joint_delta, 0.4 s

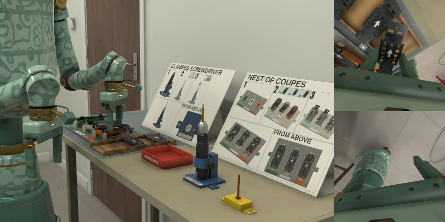R joints -4 -1 8 116 55 -141 47, 309 -278 66, -1 0 -100, 0 -100 0, 110. L joints 9 11 -30 111 69 -142 82, 330 133 80, 0 0 -100, -14 -99 0, 49. Torso joints 441. Base. Camera 875 -1180 406, -26 95 -19, 96 26 0

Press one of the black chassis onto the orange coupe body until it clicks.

R500500500500500499500500 L463438622509458451746495
